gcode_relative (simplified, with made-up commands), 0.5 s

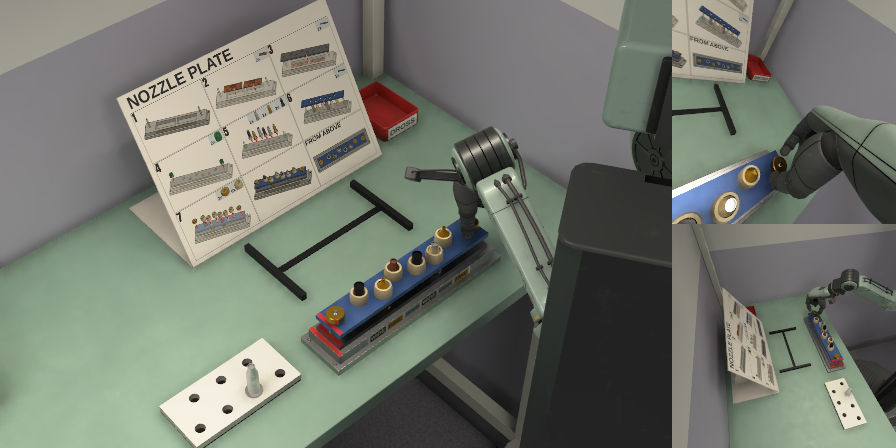R 459 267 88, 0 0 -100, 100 6 0, 16, tips 20 31 149, 20 81 150, 8 52 90, -13 48 80. Base. Camera -728 100 1235, 68 22 -70, 30 -96 -2

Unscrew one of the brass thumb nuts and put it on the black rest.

G91 G1 X0.1 Y0.2 Z-3.3 A0.1 B0.0 C0.0 S0.0
M100 (thumb) 1.9 19.9 -5.8
M100 (index) 2.6 -19.3 -6.0
M100 (middle) 0.1 -0.6 -3.9
M100 (ring) 0.5 0.0 -3.4
